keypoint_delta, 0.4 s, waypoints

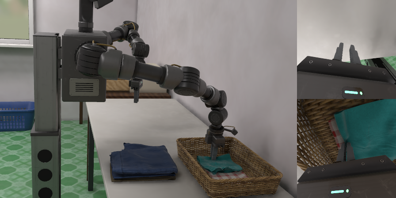R 344 636 1490, 2 100 8, 22 8 -97, 5. L -40 485 1886, 0 100 0, -16 0 -99, 21. Base. Camera 666, 1 24 97, 100 -6 0

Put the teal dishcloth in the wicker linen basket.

R499491504502502495502500495 L500500500500500499500500499 B500500500
